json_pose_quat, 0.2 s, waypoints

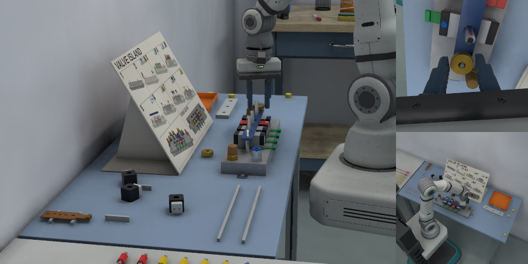R 386 -96 90, 0 0 -100, 88 48 0, 35. Camera -178 1516 566, 40 -86 -31, -91 -41 -2
{"arm": {"position": [0.386, -0.096, 0.090], "rotation": [0.000, -0.511, -0.860, 0.003], "gripper": 0.035}}

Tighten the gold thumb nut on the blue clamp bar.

{"arm": {"rotation": [0.000, -0.312, -0.950, 0.003], "gripper": 0.000}}
